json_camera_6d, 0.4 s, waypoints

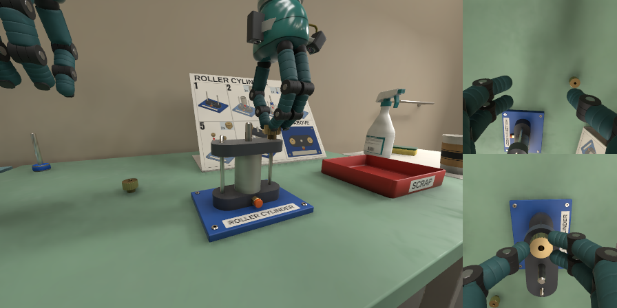R 64 -54 261, -1 97 23, 41 21 -89, 19, tips 0 -19 145, 12 16 146, -12 18 146. L -200 -83 183, -1 98 21, -39 -20 90, 57, tips 0 38 145, 12 -37 146, -12 -36 146. Base. Head 1 13. Camera 141, 0 -98 -22
{"right": {"position": [0.064, -0.054, 0.261], "rotation": [0.910, -0.089, 0.404, 0.414, 0.209, -0.886], "gripper": 0.019, "thumb": [0.000, -0.019, 0.145], "index": [0.012, 0.016, 0.146], "middle": [-0.012, 0.018, 0.146]}, "left": {"position": [-0.200, -0.083, 0.183], "rotation": [-0.920, 0.078, -0.384, -0.391, -0.201, 0.898], "gripper": 0.057, "thumb": [0.000, 0.038, 0.145], "index": [0.012, -0.037, 0.146], "middle": [-0.012, -0.036, 0.146]}, "base": [0.000, 0.000, 0.000], "head": [0.024, 0.223]}

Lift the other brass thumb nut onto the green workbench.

{"right": {"position": [0.065, -0.055, 0.261], "rotation": [0.861, 0.123, -0.493, -0.508, 0.190, -0.840], "gripper": 0.023, "thumb": [0.000, -0.021, 0.145], "index": [0.012, 0.018, 0.146], "middle": [-0.012, 0.020, 0.146]}, "left": {"position": [-0.200, -0.083, 0.183], "rotation": [-0.920, 0.078, -0.383, -0.391, -0.200, 0.898], "gripper": 0.057, "thumb": [0.000, 0.038, 0.145], "index": [0.012, -0.037, 0.146], "middle": [-0.012, -0.036, 0.146]}, "base": [0.000, 0.000, 0.000], "head": [0.024, 0.223]}
